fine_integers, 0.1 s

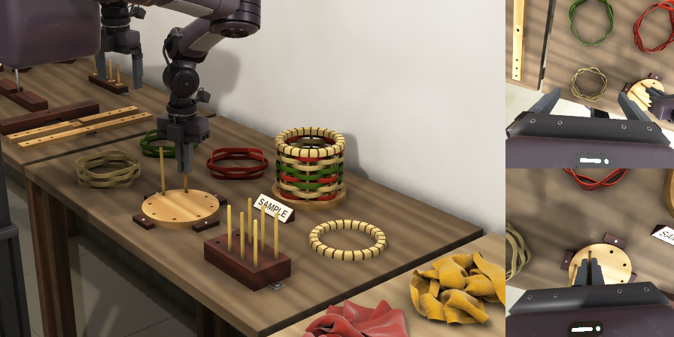R 394 46 81, 0 0 -100, 46 -89 0, 6. L 373 285 236, 0 0 -100, 26 -97 0, 110. Base. Camera -565 -1444 821, 56 73 -39, 79 -61 -1
39354,4602,8050,30511,7347,23,581,37278,28492,23641,-31148,-4097,68,11000,0,0,0

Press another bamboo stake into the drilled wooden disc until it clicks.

39374,4484,6831,30514,7341,38,23,37273,28523,23638,-31140,-4094,64,11000,-1,3,0
